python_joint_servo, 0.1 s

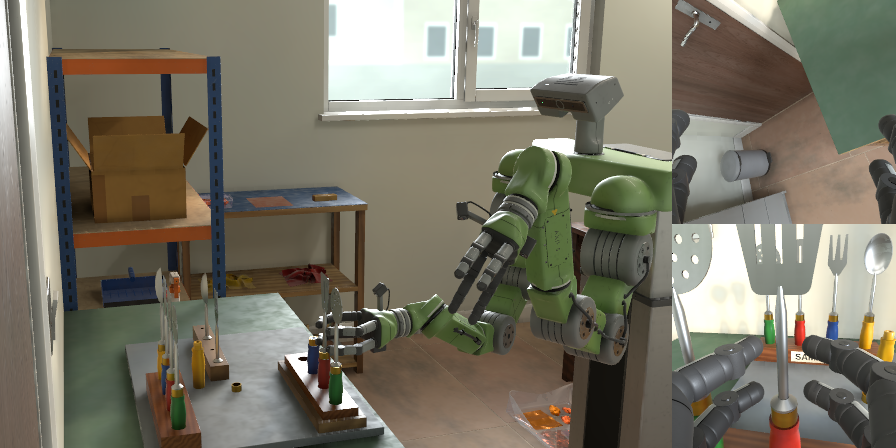R joints -36 -6 47 78 -32 -44 139, 656 88 160, 98 19 0, 19 -98 0, 26, tips 19 -22 147, 18 21 146, -18 22 146, -18 -23 146. L joints 32 27 78 59 116 158 141, 542 469 352, 66 33 -68, -29 -72 -63, 126, tips 18 74 147, 18 -74 147, -18 -74 147, -18 74 147. Torso joints 550. Base. Camera 1104 1589 745, -29 -93 -22, -96 29 1
right.servo_j([-0.627, -0.104, 0.818, 1.366, -0.563, -0.768, 2.418])
right.gripper.move(0.026)
right.move_thumb(0.019, -0.022, 0.147)
right.move_index(0.018, 0.021, 0.146)
right.move_middle(-0.018, 0.022, 0.146)
right.move_ring(-0.018, -0.023, 0.146)
left.servo_j([0.567, 0.465, 1.355, 1.037, 2.029, 2.757, 2.456])
left.gripper.move(0.126)
left.move_thumb(0.018, 0.074, 0.147)
left.move_index(0.018, -0.074, 0.147)
left.move_middle(-0.018, -0.074, 0.147)
left.move_ring(-0.018, 0.074, 0.147)
torso.move(0.550)
base.move(0.000, 0.000, 0.000)

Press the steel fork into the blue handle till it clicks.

right.servo_j([-0.628, -0.112, 0.820, 1.374, -0.563, -0.771, 2.418])
right.gripper.move(0.028)
right.move_index(0.018, 0.022, 0.146)
right.move_middle(-0.018, 0.023, 0.146)
left.servo_j([0.567, 0.463, 1.356, 1.038, 2.029, 2.757, 2.456])
